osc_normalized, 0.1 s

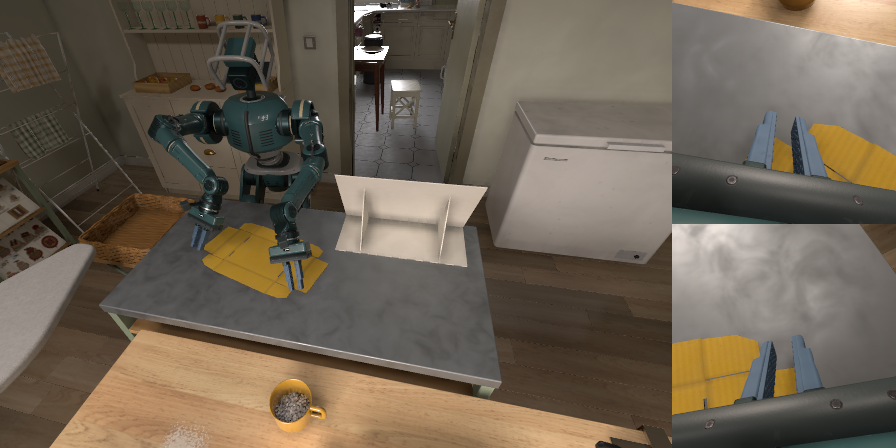R 619 -71 879, 48 -34 -81, -41 -90 14, 18. L 771 287 879, 60 19 -78, 0 -97 -24, 18. Base. Camera 1360 479 1595, -77 -9 -63, -9 100 -4

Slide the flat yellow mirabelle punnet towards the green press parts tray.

[-0.004, 0.003, -0.042, -0.002, -0.008, 0.006, 0.66, -0.001, 0.006, -0.043, 0.002, -0.007, 0.000, 0.68, 0.000, 0.000, 0.000]
